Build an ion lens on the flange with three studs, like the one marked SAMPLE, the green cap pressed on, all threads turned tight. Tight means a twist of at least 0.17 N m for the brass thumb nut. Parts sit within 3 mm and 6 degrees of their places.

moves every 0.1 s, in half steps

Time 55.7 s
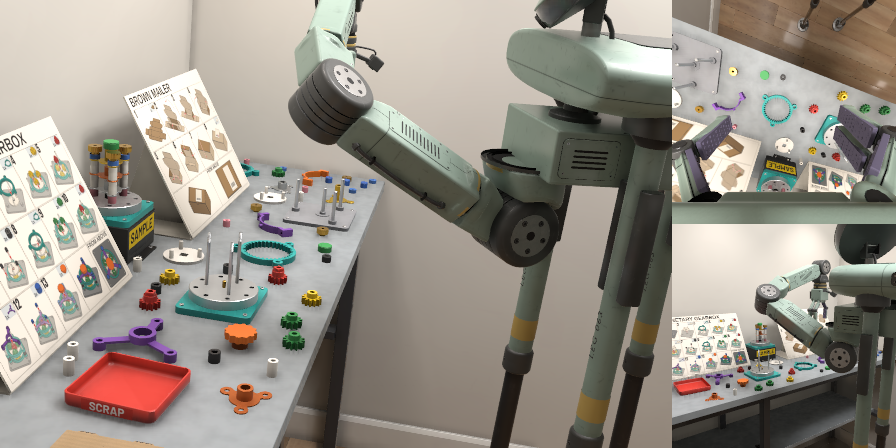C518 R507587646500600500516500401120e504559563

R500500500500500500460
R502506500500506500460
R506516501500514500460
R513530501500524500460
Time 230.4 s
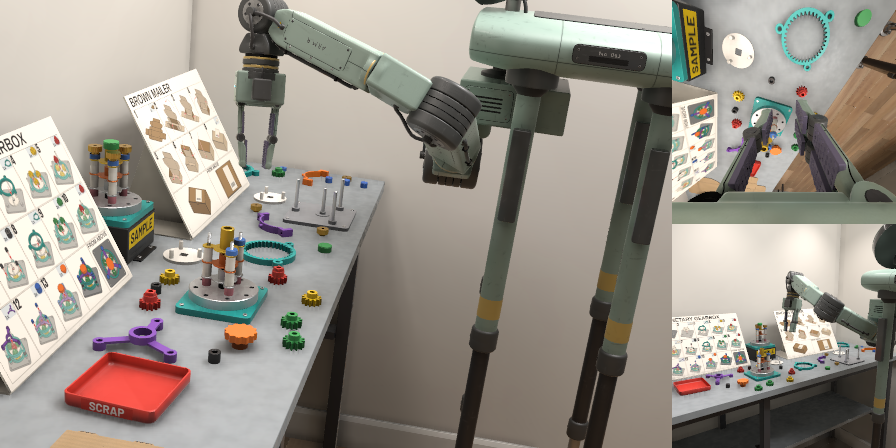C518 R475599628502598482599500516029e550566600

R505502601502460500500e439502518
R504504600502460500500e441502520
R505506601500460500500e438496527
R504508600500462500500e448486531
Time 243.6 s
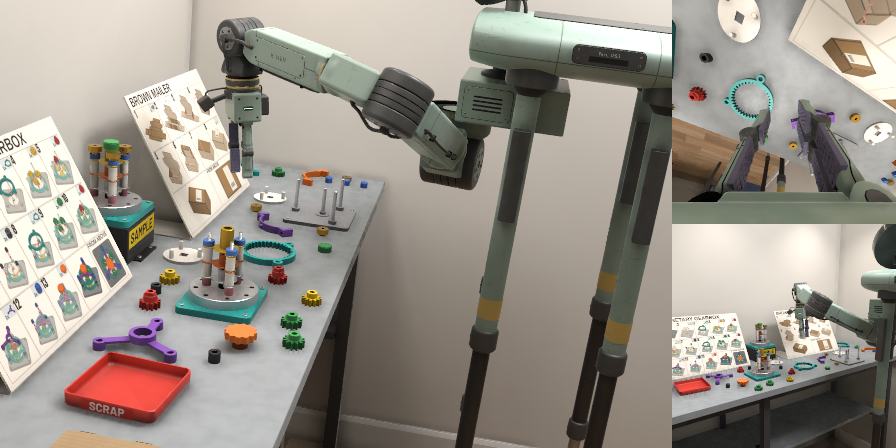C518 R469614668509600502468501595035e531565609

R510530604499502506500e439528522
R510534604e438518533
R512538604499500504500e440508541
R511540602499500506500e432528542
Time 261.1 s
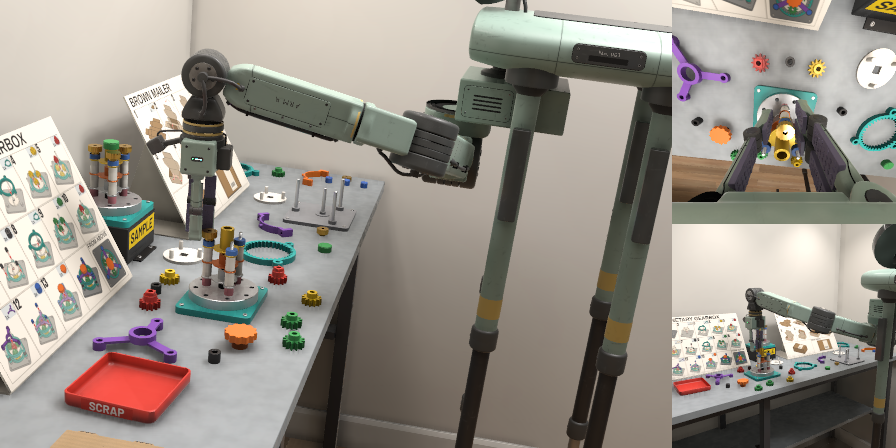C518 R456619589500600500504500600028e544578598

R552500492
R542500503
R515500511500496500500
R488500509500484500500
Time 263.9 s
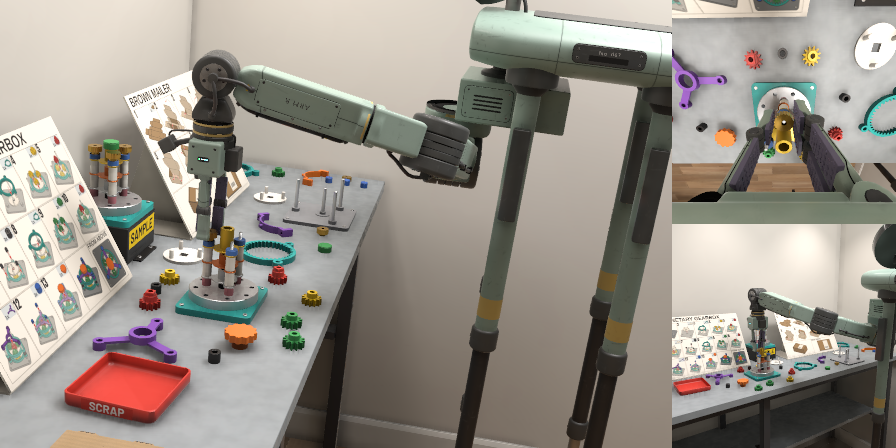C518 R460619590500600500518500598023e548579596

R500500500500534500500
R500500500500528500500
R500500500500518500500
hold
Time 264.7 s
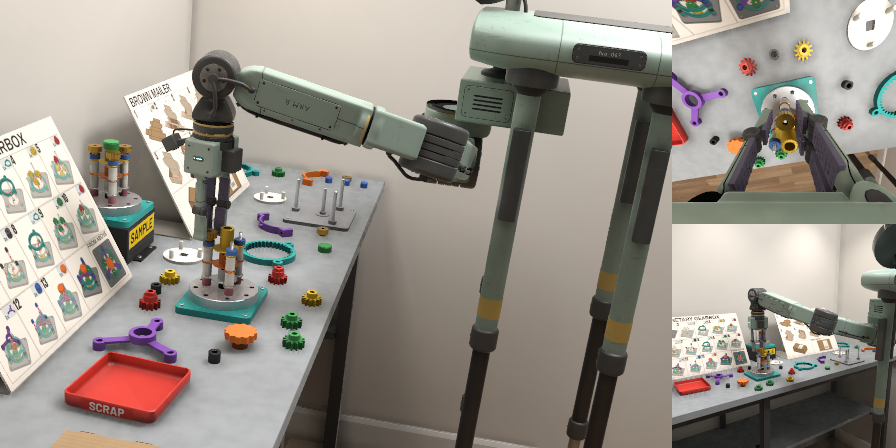C518 R460619590500600500538500593029e548580596

hold
hold
hold
R500500500500486500500
R500500500500474500500
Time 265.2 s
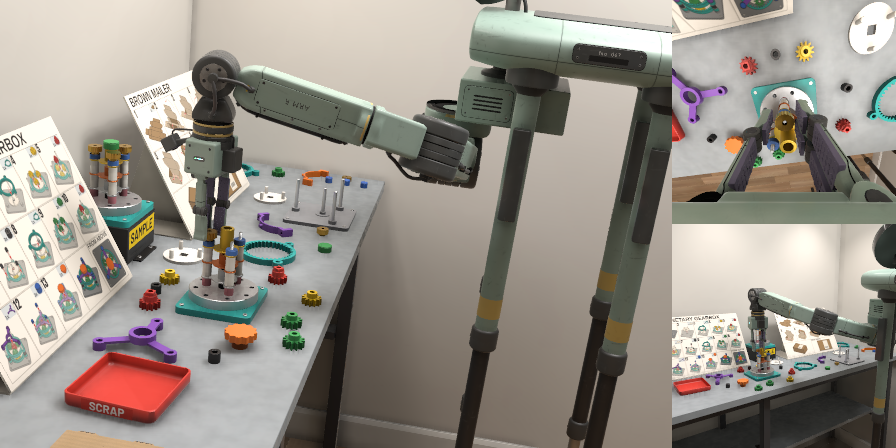C518 R460619590500600500532500595029e548579596

R500500500500470500500
R500500498500468500500
R500500498500468500500
R498500499500470500500
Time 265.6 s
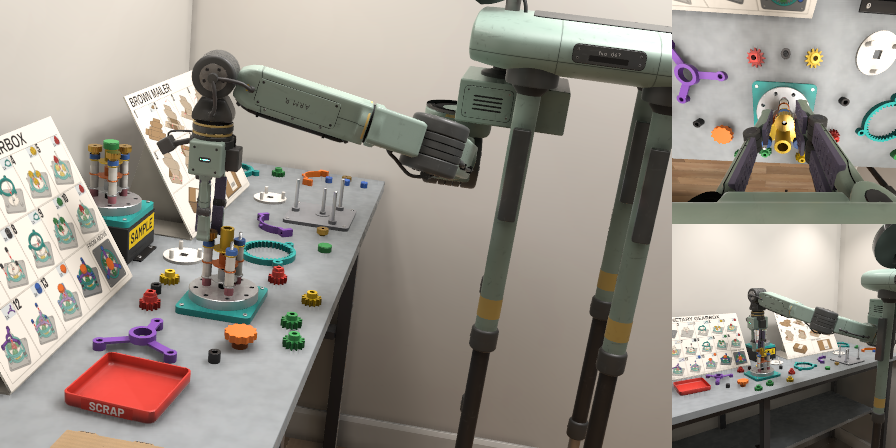C518 R460619590500600500512500599029e548579596

R486500503500482500500
R475500508500494500500
R479500499
R497498488
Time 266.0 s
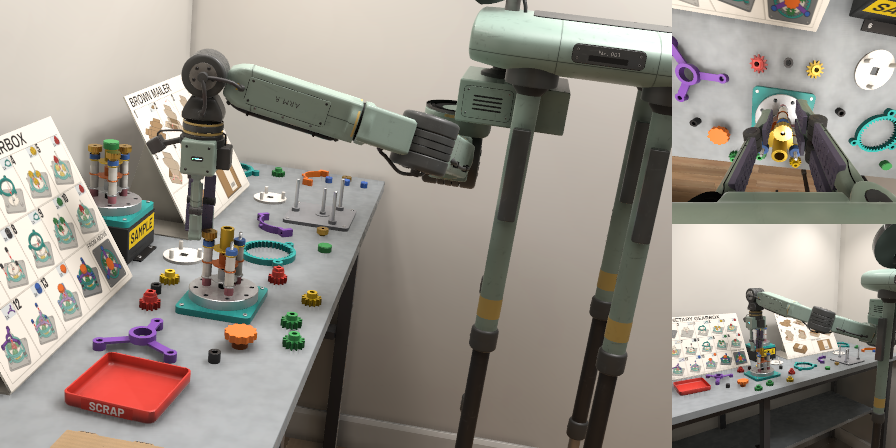C518 R456619590500600500503500600029e544578598

R530498487
R550500495
R542500503
R515500511500498500500
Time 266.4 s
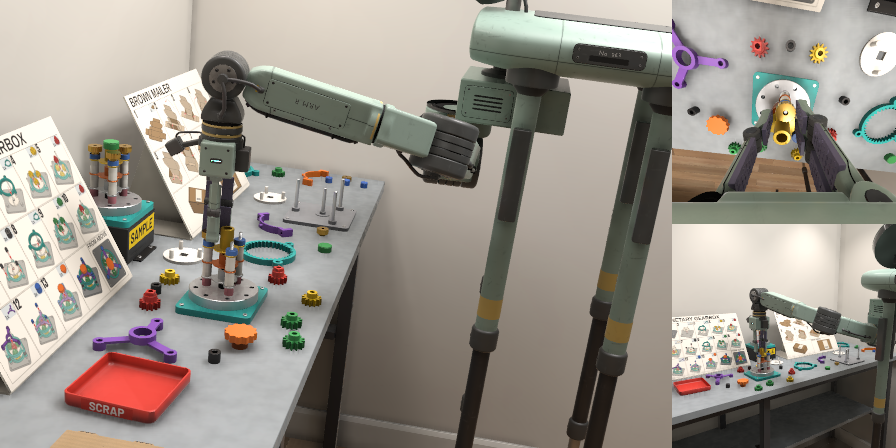C518 R463619589499600500503500600029e551578596

R488500511500484498500
R474500502500468498500
R478500495500462500500
R492500494500464500500
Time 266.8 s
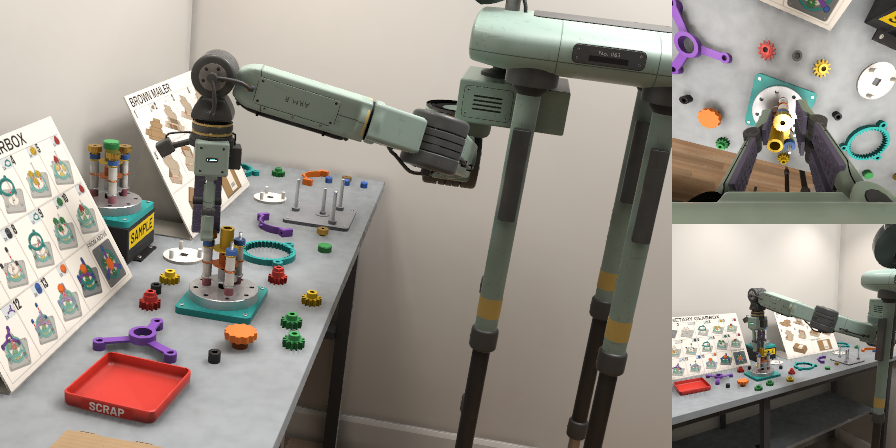C518 R460619590500600500484500599029e548577597

R501500496500476500500
hold
hold
R500500500500500500484
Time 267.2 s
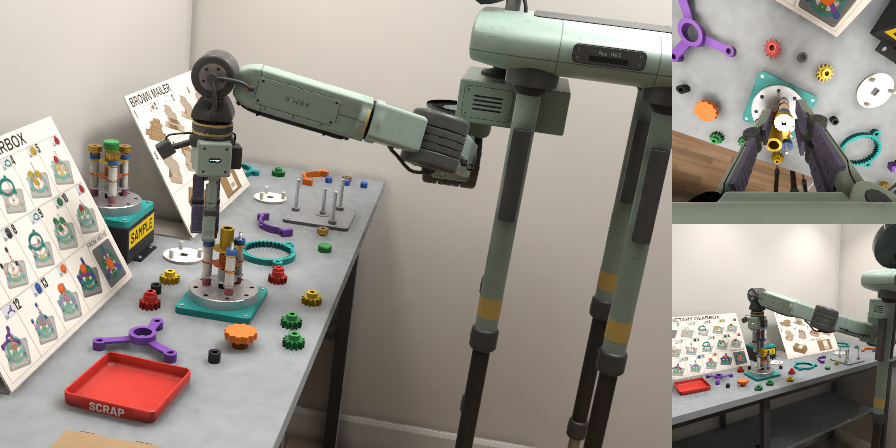C518 R460619589500600500474500597029e548577597

hold
hold
hold
hold
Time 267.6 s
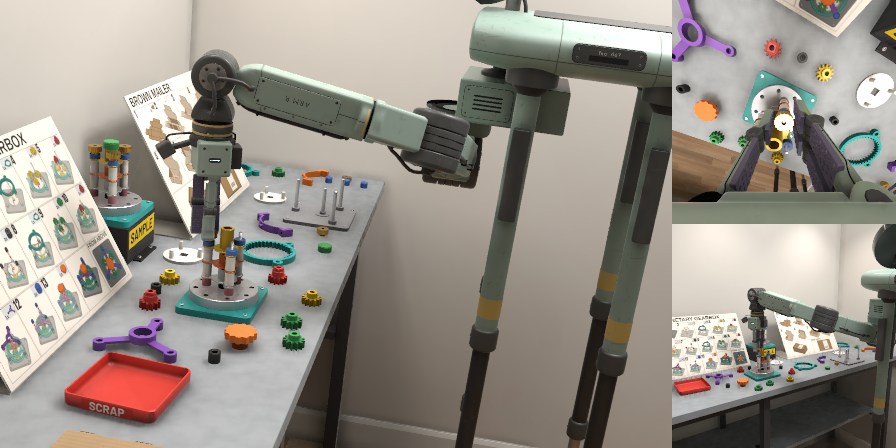C518 R460619589500600500474500597024e548577597

hold
R500500500500502500500
R500500500500516500500
R500500500500530500500
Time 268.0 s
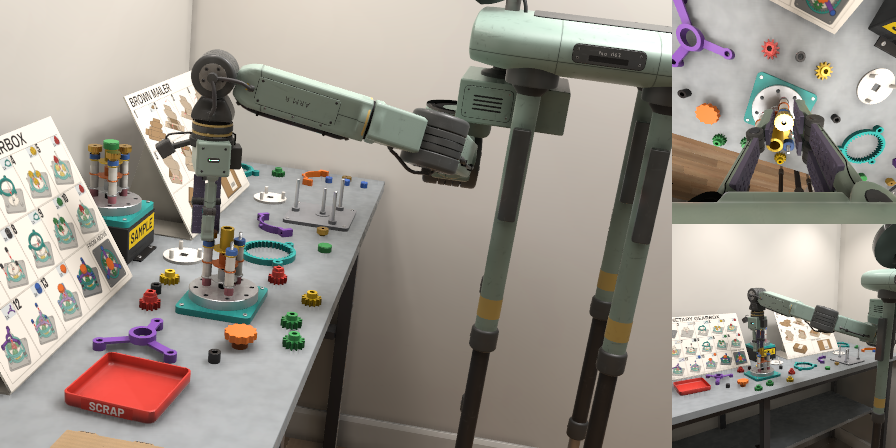C518 R460619589500600500482500598023e548577597

R500500500500536500500
R500500502500536500500
R500500502500536500500
R500500500500532500500
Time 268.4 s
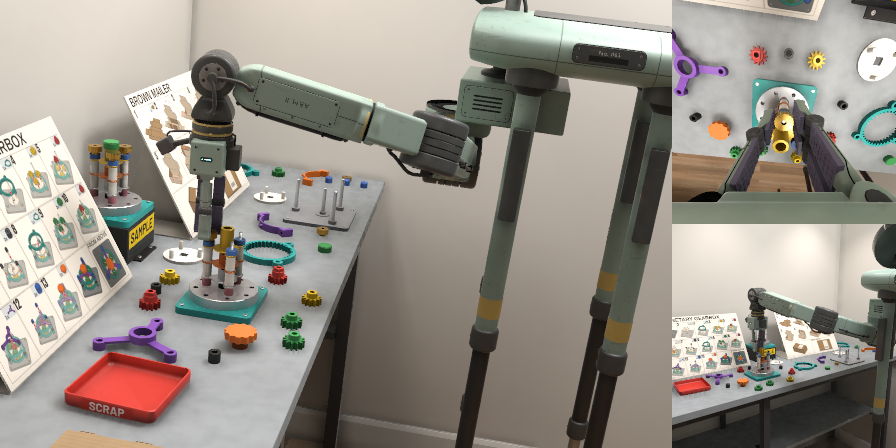C518 R460619590500600500508500600023e548578597

R500500500500520500500
hold
hold
R500500500500516500500
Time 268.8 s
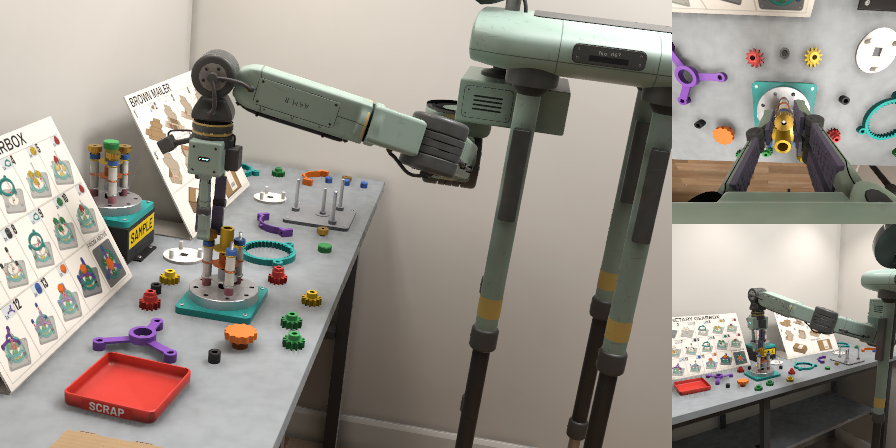C518 R460619590500600500515500599023e547578597

R500500500500530500500
R500500500500532500500
R500500500500528500500
R500500500500516500500
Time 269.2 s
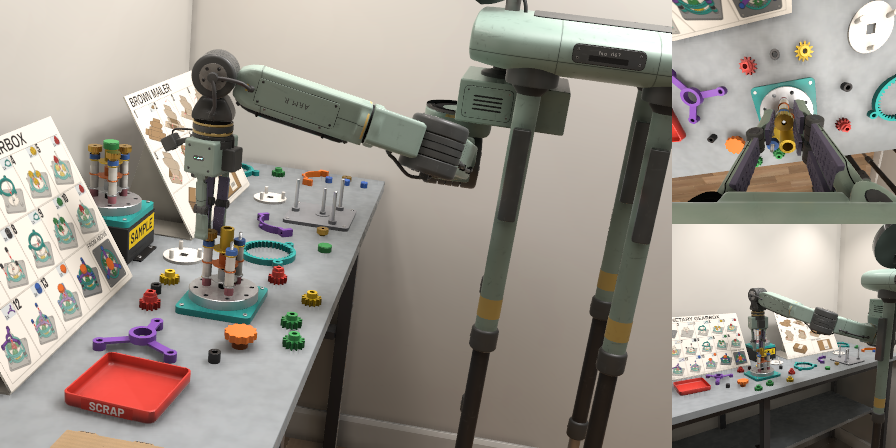C518 R460619590500600500535500594023e547579596

R500500500500506500500
hold
hold
R500500498500500500510
R500500498500500500505
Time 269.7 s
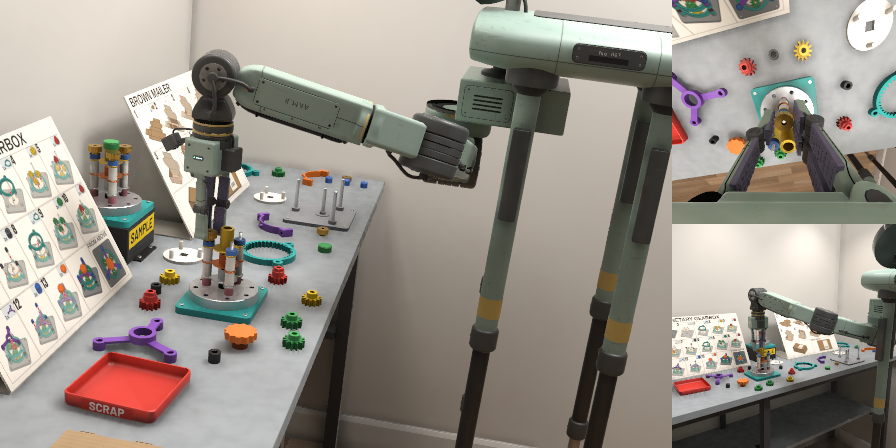C518 R460619590500600500537500593023e547579596

hold
hold
hold
hold
R500500500500488500500
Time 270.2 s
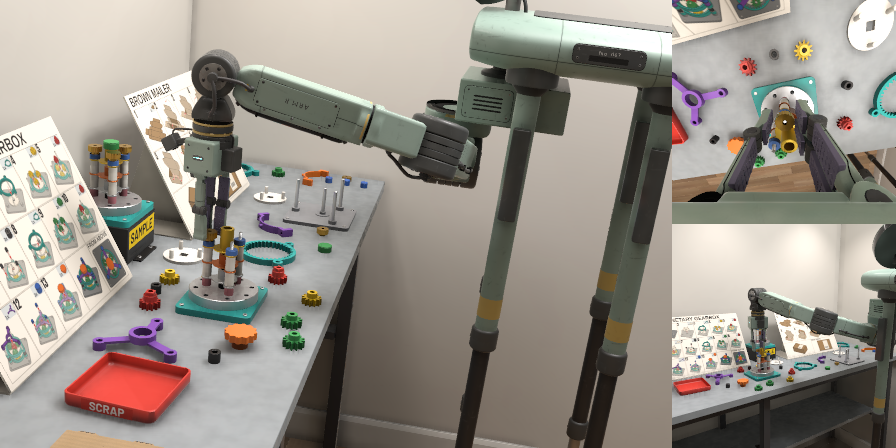C518 R460619590500600500537500593028e547579596

R500500500500474500500
R500500500500468500500
R500500498500468500500
R500500498500470500500
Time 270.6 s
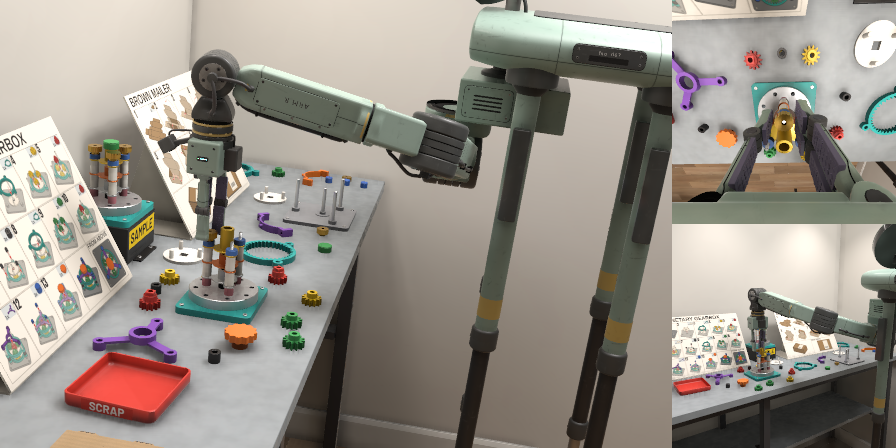C518 R460619590500600500517500599028e547578597

R496500501500472500500
R485500506500482500500
R475500508
R481500496
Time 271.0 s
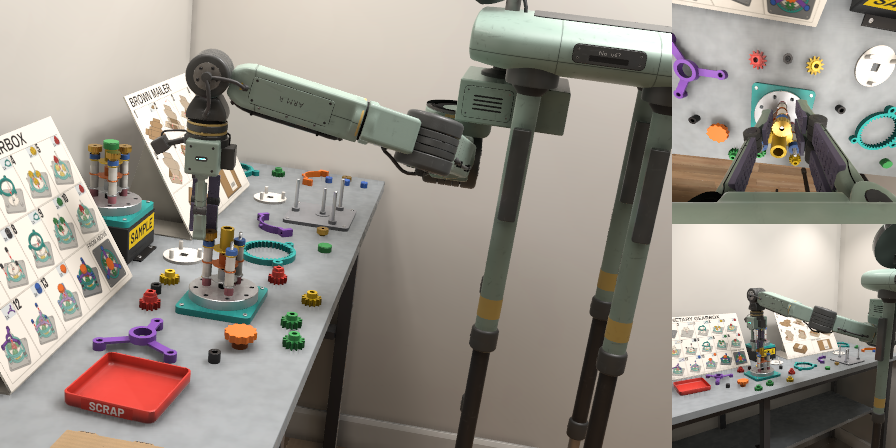C518 R457619590500600500503500600028e545578597

R497500486
R530500487
R552500494e554508484
R542500503
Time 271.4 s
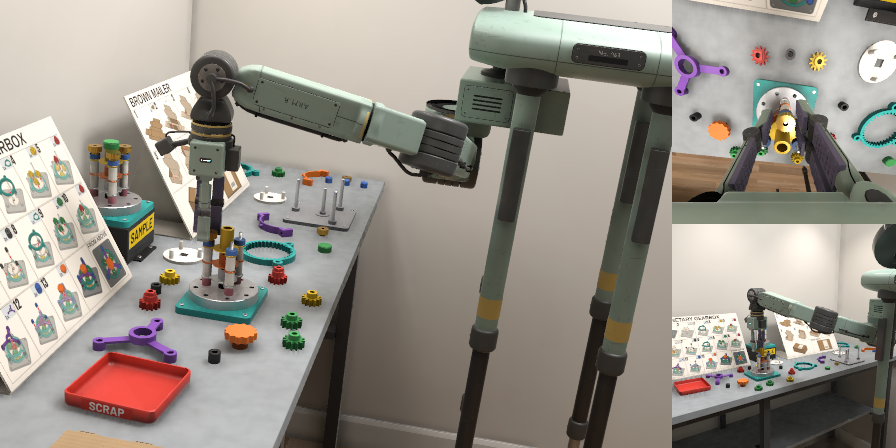C518 R461619589500600500504500600029e549578596

R513500511500500500500
R474500512
R450500507
R458500497
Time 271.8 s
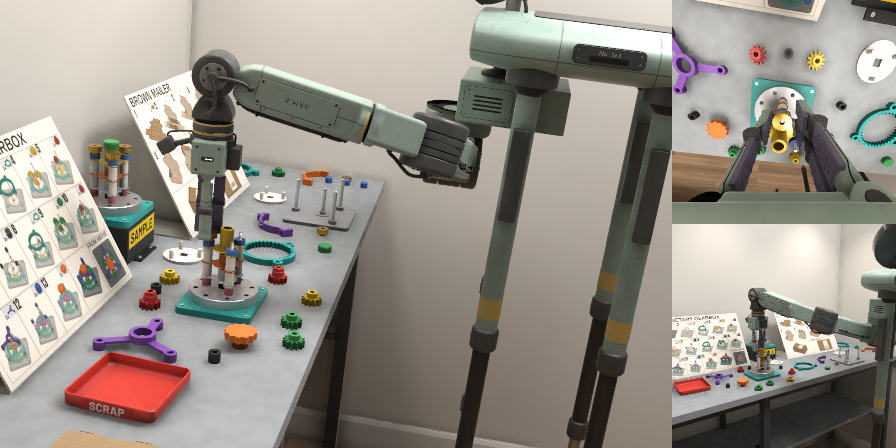C518 R458619590500600500503500600029e546578597

R487500487
R527500485
R552500494
R544500502
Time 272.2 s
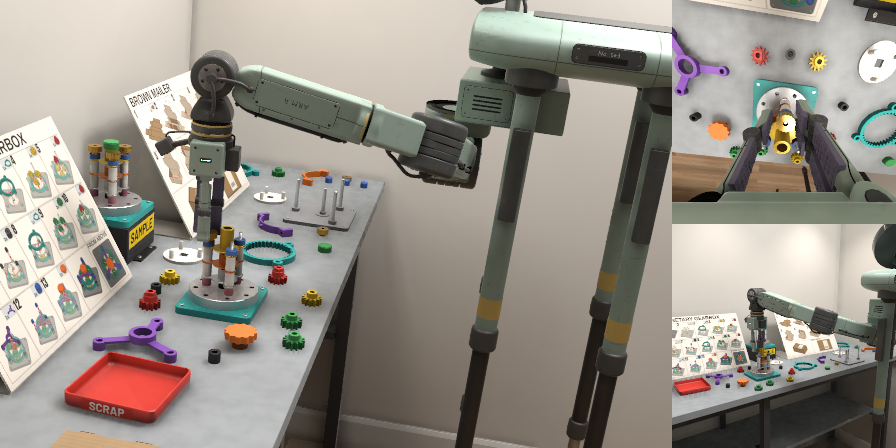C518 R461619589500600500504500600029e549579596

R515500511500498500500
R488500511500484500500
R474500502500468500500
R479500497500462500500
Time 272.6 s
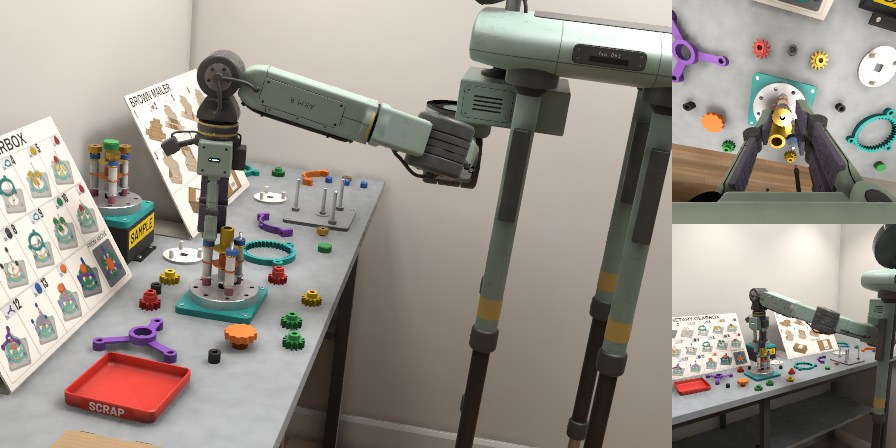C518 R461619590500600500491500600029e549578596

R492500494500464500500
R501500496500476500500
R501500498
hold
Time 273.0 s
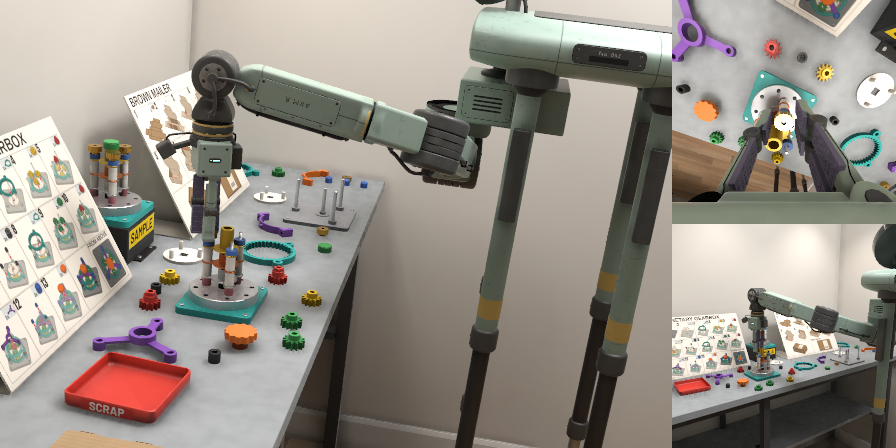C518 R460619589500600500474500597028e548577597

R500500500500500500484
hold
hold
hold
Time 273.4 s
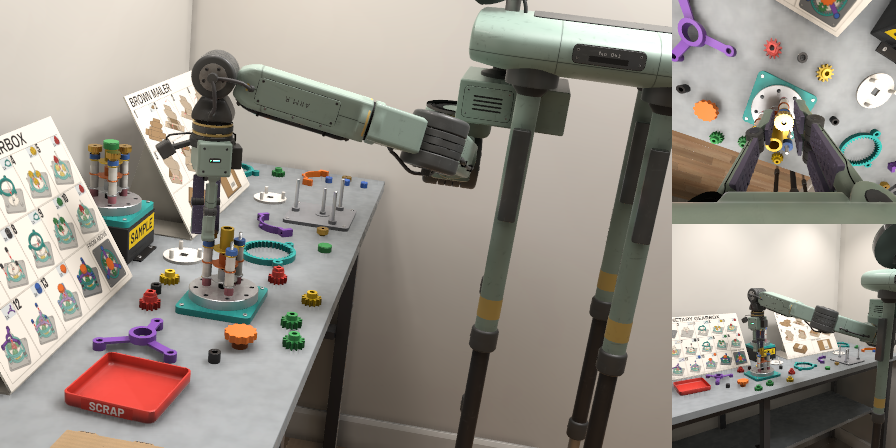C518 R460619589500600500474500597024e548577597

hold
hold
R500500500500504500500
R498500500500516500500
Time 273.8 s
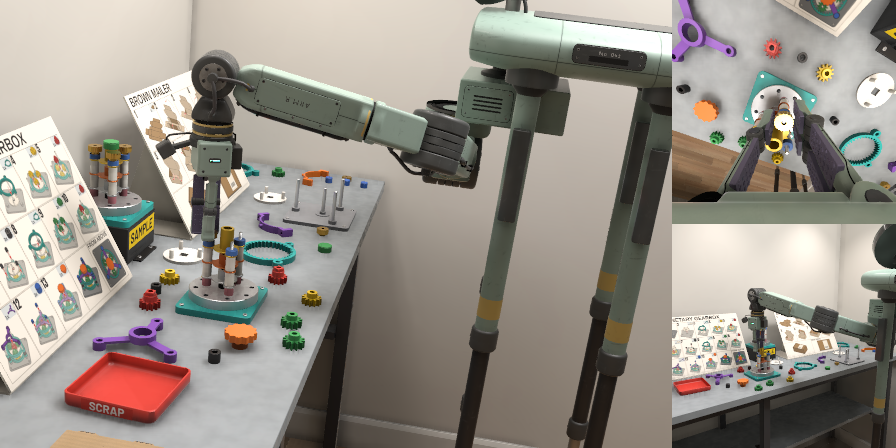C518 R460619589500600500474500597023e548577597

R498500500500528500500
R499500502500536500500
R500500502500538500500
R500500502500538500500
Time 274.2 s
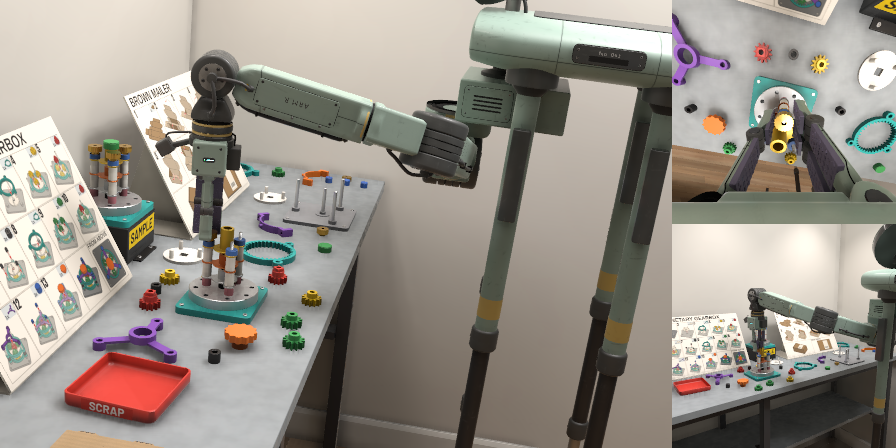C518 R460619589500600500498500600023e547578597

R500500500500534500500
R500500500500522500500
hold
hold
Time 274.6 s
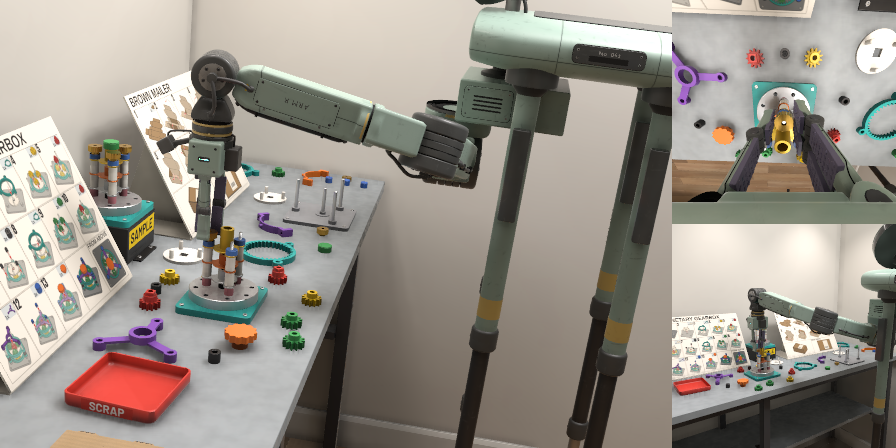C518 R460619590500600500513500599023e547579596

R500500500500502500510
R500500500500500500505
R500500500500500500500
hold
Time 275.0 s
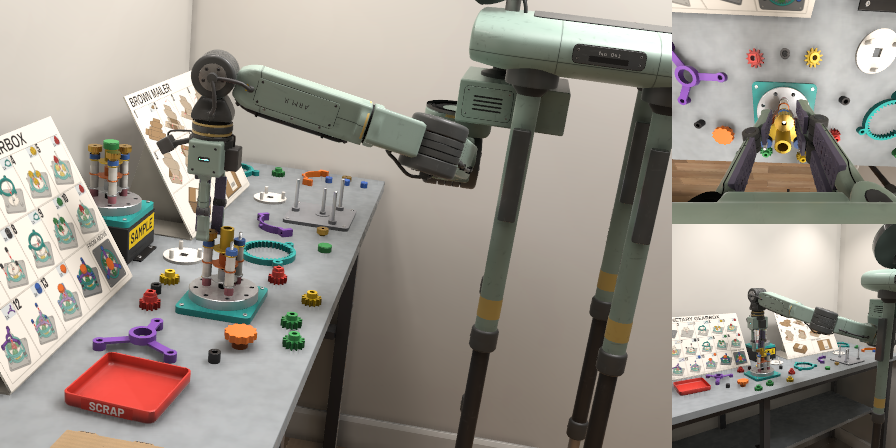C518 R460619590500600500513500599030e547579596

hold
hold
R500492500
R500482500
R500468500
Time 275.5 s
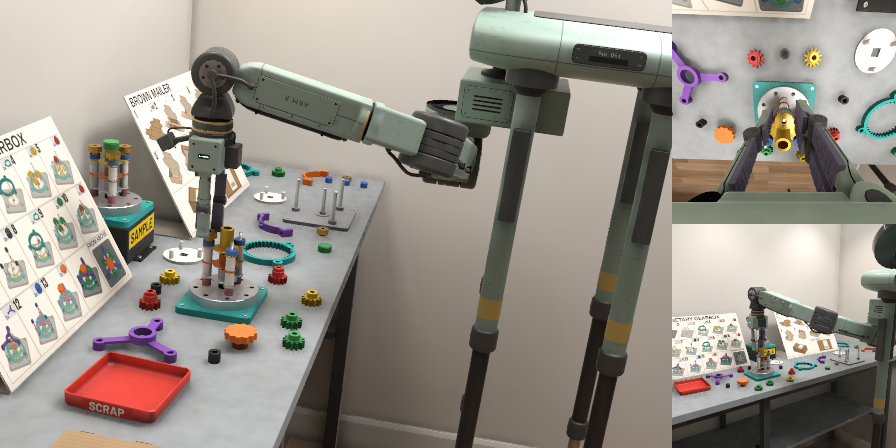C518 R460618590500600500514500599029e547578597

R500460502500502500500
R501460506500512500500
R505464513500522500506
R511468528500530500500
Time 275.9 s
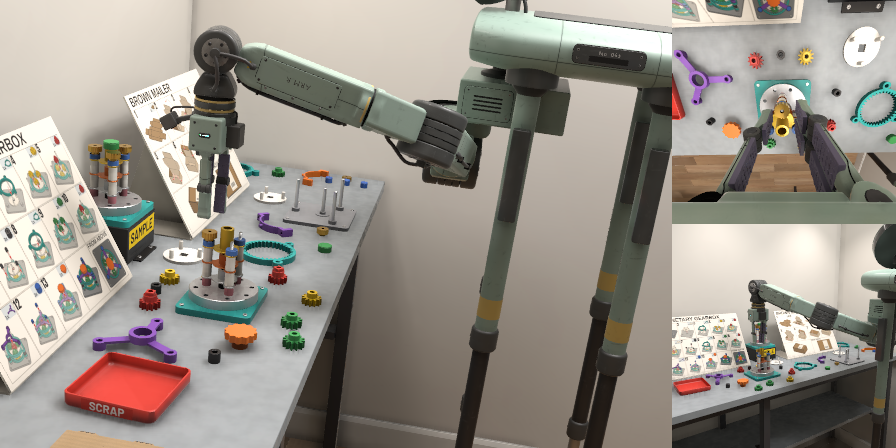C518 R460609591500600500522500597029e546574598

R514474542500536498500
R518480553500538498500
R520486561500538500500
R521488563500538500500
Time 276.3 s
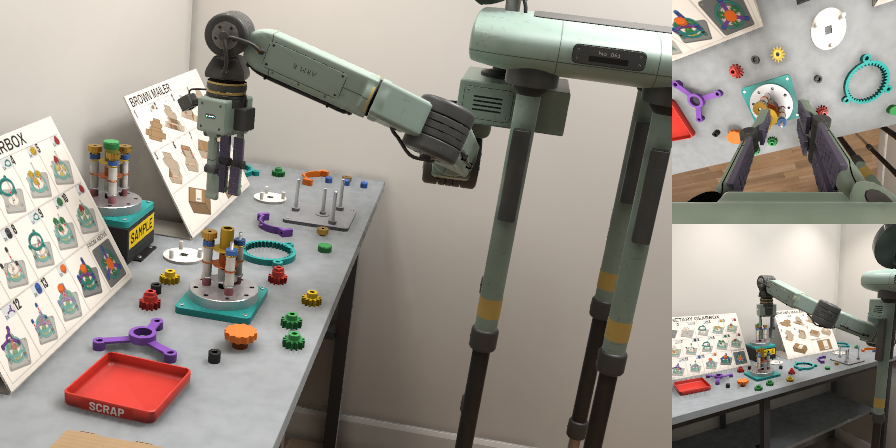C518 R464604602500600499548501588035e549572598

R520492561500538498500
R521496563501538498500e513482503
R521498565501538498500e516476507
R521498565500538498500
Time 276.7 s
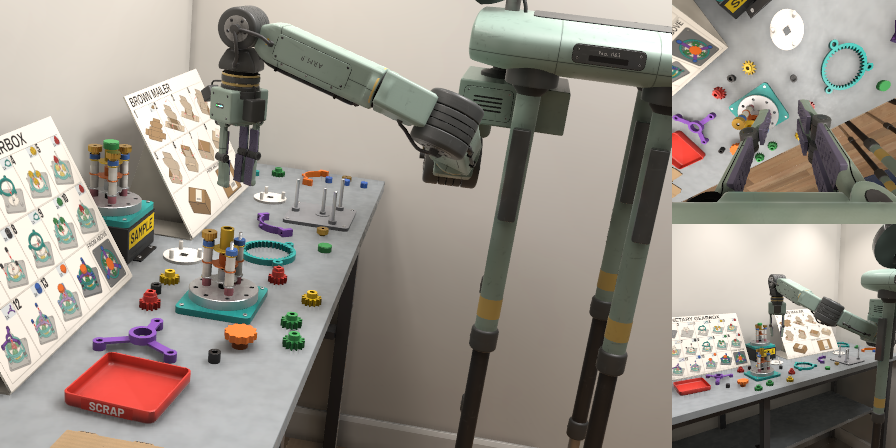C518 R468603615501600499571501571035e552569599

R521498565500540500500
R521500563502540500500
R521500563501538498500
R519502563500538498500
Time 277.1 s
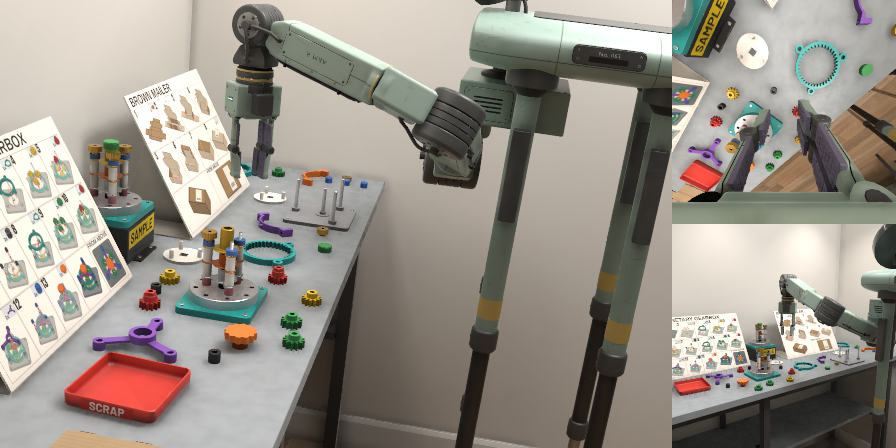C518 R473603629501600498588500547034e552569598

R519502563500538500500
R521504563500536500500
R521504565500538498500
R521504563500538498500
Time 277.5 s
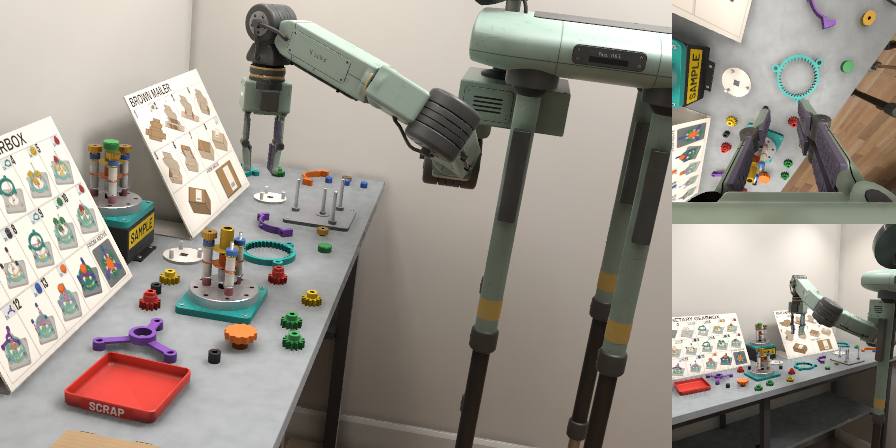C518 R477604643500600497598501520035e549570599

R521504563502538500500
R521504565502538500500
R521506563500538500500
R521506563500538498500
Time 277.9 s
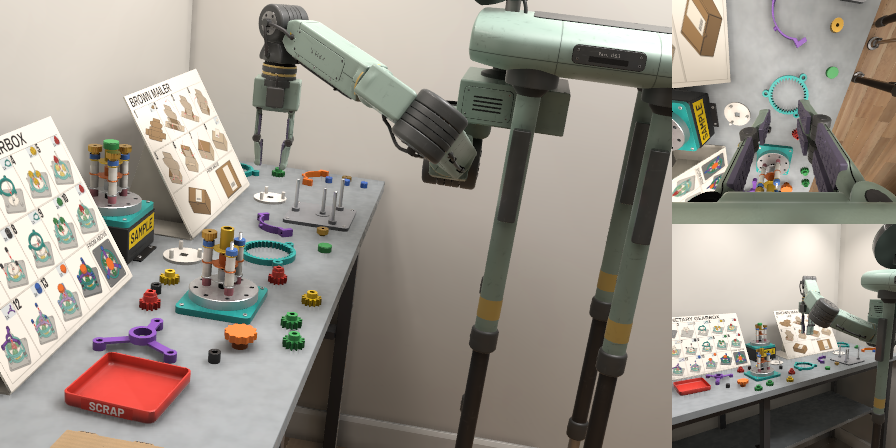C518 R481604655499600497600501495034e544572600

R520506561500538498500
R519506563500538500500
R519506563500538500500
R521506563500538500500e465496516
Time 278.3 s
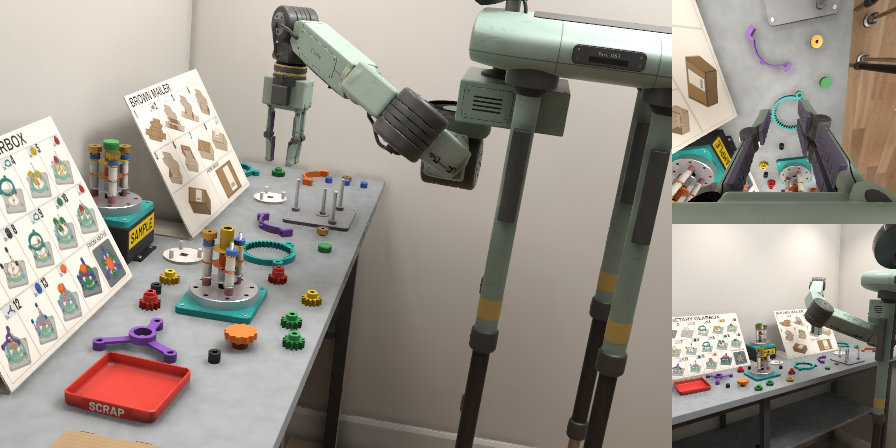C518 R486606669498600496594500467034e537572603

R521506563500538500500
R520506561500538500500
R521508563502538500500
R521508563502538500500
